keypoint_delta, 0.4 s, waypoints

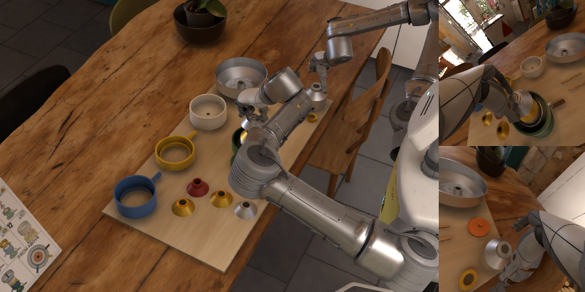R 337 1267 1533, 0 100 0, -18 0 98, 104, tips 9 -11 133, 25 111 135, 7 113 135, -11 44 72. L 88 1161 1227, 5 100 8, 87 0 -50, 12, tips 16 -31 122, 18 -70 124, 7 -48 68, -11 -47 61. Base. Camera 1396, -1 72 69, 100 1 0

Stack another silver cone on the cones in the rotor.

R500500500500499499500500499t501501500i500502499m500500500r500500500 L490548484507494535528494523t501490497i502510496m500500501r500500500 B499500500
